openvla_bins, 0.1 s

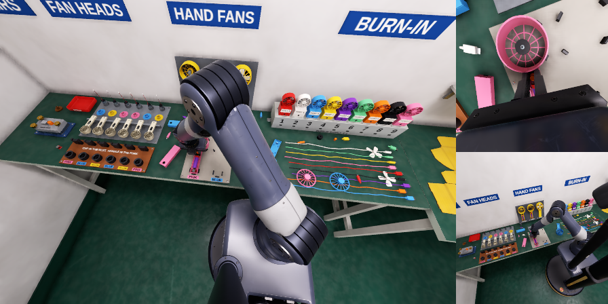R -149 -5 815, 2 31 95, 99 10 -6, 12. Base. Camera 743, 0 -49 -87

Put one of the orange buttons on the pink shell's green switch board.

128 128 128 128 128 128 61 128 128 128
